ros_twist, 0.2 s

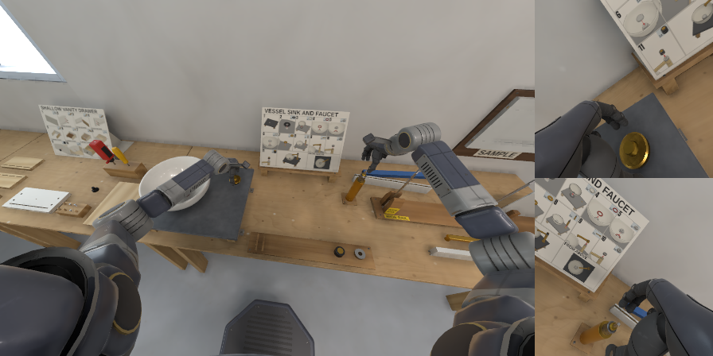R 653 -317 1048, -1 0 -100, 100 -3 -1, 54, tips 15 12 125, 23 82 125, 6 82 125, -10 40 66, -22 39 60. L 652 237 895, 1 -1 -100, -100 -7 -1, 72, tips 15 -4 125, 24 -88 126, 6 -92 125, -10 -41 62, -22 -40 57. Base. Camera 113 9 1539, 64 8 -76, 13 -99 0

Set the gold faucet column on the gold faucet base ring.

right_twist: {linear: {x: 0.098, y: -0.079, z: -0.111}, angular: {x: -0.02, y: -0.01, z: -0.49}}
right_gripper: {position: 0.056}
right_thumb: {thumb_x: 0.000, thumb_y: 0.000, thumb_z: 0.000}
right_index: {index_x: 0.000, index_y: 0.000, index_z: 0.000}
right_middle: {middle_x: 0.000, middle_y: 0.000, middle_z: 0.000}
right_ring: {ring_x: 0.000, ring_y: 0.000, ring_z: 0.000}
right_little: {little_x: 0.000, little_y: 0.000, little_z: 0.000}
left_twist: {linear: {x: -0.111, y: -0.025, z: 0.146}, angular: {x: -0.01, y: 0.04, z: -0.06}}
left_gripper: {position: 0.069}
left_thumb: {thumb_x: 0.000, thumb_y: 0.000, thumb_z: 0.000}
left_index: {index_x: 0.000, index_y: 0.000, index_z: 0.000}
left_middle: {middle_x: 0.000, middle_y: 0.005, middle_z: 0.001}
left_ring: {ring_x: 0.000, ring_y: -0.001, ring_z: 0.006}
left_little: {little_x: 0.000, little_y: 0.000, little_z: 0.000}
cmd_vel: {linear: {x: 0.000, y: 0.000}, angular: {z: 0.00}}
